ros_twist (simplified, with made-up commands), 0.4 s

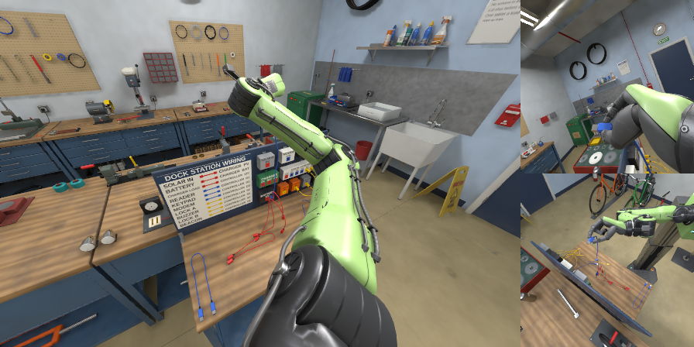R 407 -650 700, 58 -71 -39, -59 -70 39, 2, tips 12 35 123, 17 60 125, 7 45 63, -10 43 56. Base. Head -60 36. Camera 94 -76 816, 41 -70 -58, -86 -50 0

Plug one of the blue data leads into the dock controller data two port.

twist: {linear: {x: 0.045, y: 0.036, z: -0.103}, angular: {x: -0.03, y: 0.01, z: 0.06}}
gripper: {position: 0.000}
thumb: {thumb_x: 0.000, thumb_y: 0.000, thumb_z: 0.000}
index: {index_x: 0.000, index_y: 0.000, index_z: 0.000}
middle: {middle_x: 0.000, middle_y: 0.000, middle_z: 0.000}
ring: {ring_x: 0.000, ring_y: 0.000, ring_z: 0.000}
cmd_vel: {linear: {x: 0.000, y: 0.000}, angular: {z: 0.000}}
head: {pan: 0.00, tilt: 0.00}
